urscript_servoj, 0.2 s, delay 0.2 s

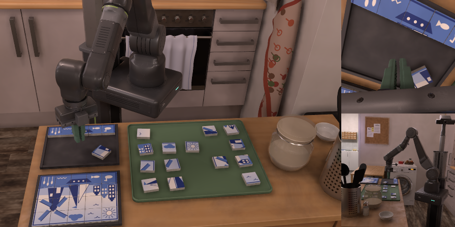R joints 80 38 90 0 52 -50, 80 -488 53, 0 0 -100, 50 87 0, 5. Torso joints 490. Base. Camera 659 -1195 825, -30 74 -60, 91 41 6
servoj([1.3938, 0.6717, 1.5632, -0.0051, 0.9021, -0.8704])
rq_move(243)
set_torso([0.490])
set_base([0.000, 0.000, 0.0000])

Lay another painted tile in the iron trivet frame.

servoj([1.3629, 0.6653, 1.5660, -0.0057, 0.9063, -0.9288])
rq_move(162)
set_base([0.000, 0.000, -0.0001])
